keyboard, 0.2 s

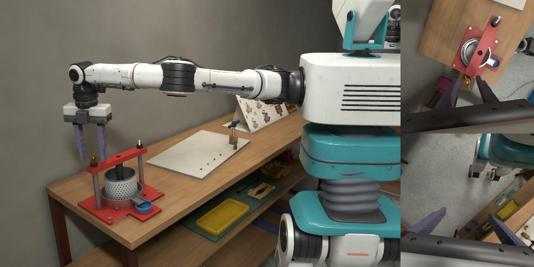R 672 294 1264, 0 100 0, -100 0 6, 128. L -329 446 970, 0 100 0, 99 0 -12, 54. Base. Camera 645, 0 36 93, 100 0 0

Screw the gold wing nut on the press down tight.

L> x40
